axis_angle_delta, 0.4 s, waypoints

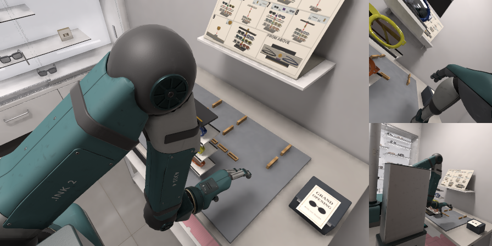R -38 -449 128, -15 -59 -80, -20 -77 61, 96, tips 15 -12 123, 21 106 124, 4 106 125. Base. Camera -196 -159 712, 54 -44 -71, -66 -75 -3

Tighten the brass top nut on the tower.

done
